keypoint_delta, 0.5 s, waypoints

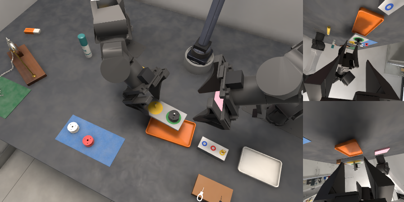R -9 511 285, 60 72 -35, 51 -1 86, 55. L 113 436 242, -82 52 24, -25 4 -97, 75. Camera 1385, -1 86 50, 100 1 0

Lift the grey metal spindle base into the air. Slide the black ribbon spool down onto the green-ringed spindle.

R505527462532500533498500526 L502500499500501501501501501
